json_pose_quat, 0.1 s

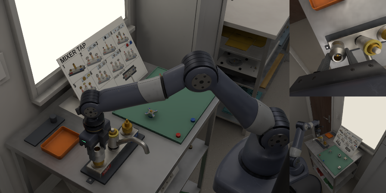R 498 396 954, 0 0 -100, 14 -99 0, 49. Base. Camera -145 928 1917, 48 -59 -65, -77 -64 1
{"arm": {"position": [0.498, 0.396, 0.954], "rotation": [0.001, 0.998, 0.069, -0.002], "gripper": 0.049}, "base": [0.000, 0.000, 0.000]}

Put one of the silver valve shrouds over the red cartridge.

{"arm": {"position": [0.498, 0.396, 0.934], "rotation": [0.000, 0.998, 0.069, 0.000], "gripper": 0.037}}
